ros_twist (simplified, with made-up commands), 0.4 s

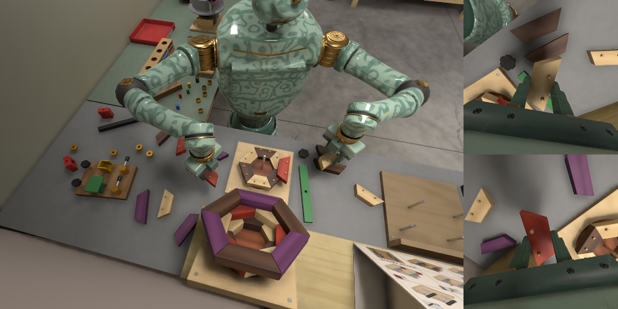R 533 -233 131, -1 -1 -100, -73 68 0, 36. L 489 194 126, 0 0 -100, 86 52 0, 36. Base. Camera 852 -160 790, -50 2 -87, 4 100 -1

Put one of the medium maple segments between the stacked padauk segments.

right_twist: {linear: {x: 0.010, y: 0.239, z: -0.012}, angular: {x: 0.00, y: -0.01, z: -0.06}}
right_gripper: {position: 0.027}
left_twist: {linear: {x: 0.000, y: 0.000, z: 0.000}, angular: {x: 0.00, y: 0.00, z: 0.00}}
left_gripper: {position: 0.000}
cmd_vel: {linear: {x: 0.000, y: 0.000}, angular: {z: 0.000}}
